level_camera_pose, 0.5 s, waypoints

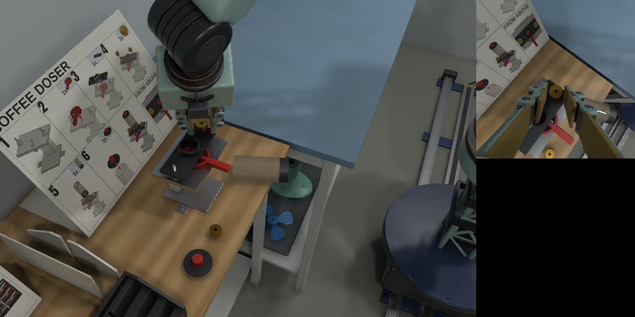R -75 655 643, -3 92 39, 100 0 10, 34. Camera 1629, 0 77 64, 100 0 0
R481664411497592539600500510034

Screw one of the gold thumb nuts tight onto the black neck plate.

R481663413500600500600500510034
